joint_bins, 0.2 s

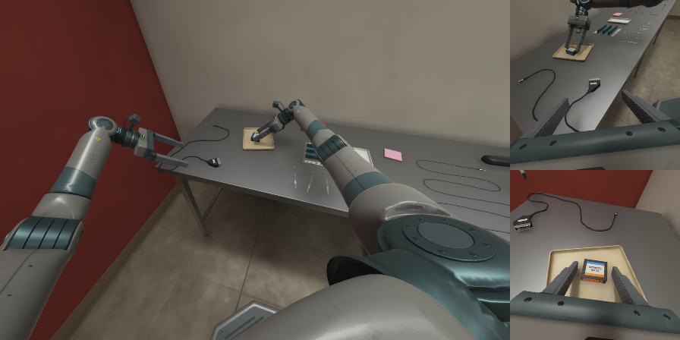R joints 60 38 -30 39 -92 71 -66, 847 -450 893, 51 54 -67, 73 -69 0, 82. L joints 66 8 -39 53 -94 85 -63, 768 -38 970, -6 -77 -64, -100 7 0, 128. Torso joints 703. Camera 130 -41 1431, 62 -34 -70, -48 -88 0

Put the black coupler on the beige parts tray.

127 135 135 144 124 138 140 170 128 128 128 128 128 128 128 255 127
